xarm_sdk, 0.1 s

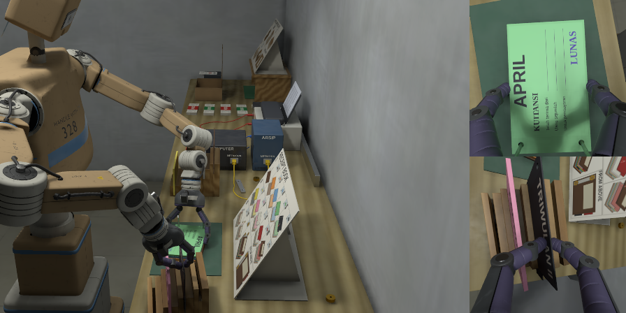R 412 -308 150, 33 42 -85, 94 -2 35, 0, tips 0 -9 146, 0 8 147. L 400 11 29, -5 -42 -90, -99 13 0, 99, tips 0 59 147, 0 -57 148. Base. Camera 510 -1379 859, 2 93 -37, 100 -1 2
right.set_servo_cartesian([412.4, -308.0, 149.5, 157.3, -23.4, 98.3])
right.set_gripper_position(3)
right.move_thumb(0.0, -9.3, 146.2)
right.move_index(0.0, 7.8, 147.4)
left.set_servo_cartesian([399.8, 10.7, 29.1, -179.9, -25.2, -97.4])
left.set_gripper_position(670)
left.move_thumb(0.0, 59.0, 146.5)
left.move_index(0.0, -57.0, 147.6)
base.move(0.0, 0.0, 0.0)

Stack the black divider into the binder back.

right.set_servo_cartesian([412.7, -307.6, 151.8, 159.3, -23.8, 98.5])
right.set_gripper_position(0)
right.move_thumb(0.0, 6.7, 137.2)
right.move_index(0.0, -17.2, 132.4)
left.set_servo_cartesian([400.1, 10.7, 29.1, -179.9, -25.2, -97.4])
left.set_gripper_position(573)
left.move_thumb(0.0, 55.0, 147.6)
left.move_index(0.0, -52.0, 148.6)
base.move(0.1, -0.1, 0.0)
